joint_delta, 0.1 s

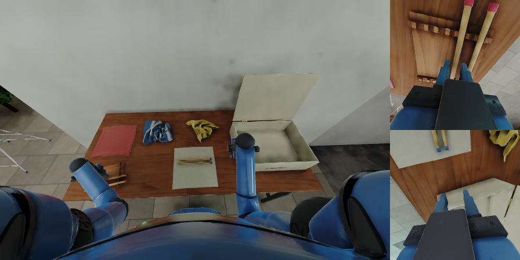R joints 2 -3 126 -1 -107 -92, 447 -235 185, 27 -3 -96, 96 0 27, 40. L joints 50 14 80 0 -94 -127, 367 549 38, 1 0 -100, -98 -21 0, 28. Torso joints 756. Base. Camera 104 -3 874, 60 -2 -80, -4 -100 0

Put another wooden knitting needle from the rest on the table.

R500500500500500500500 L499499488498515501500 B500500500
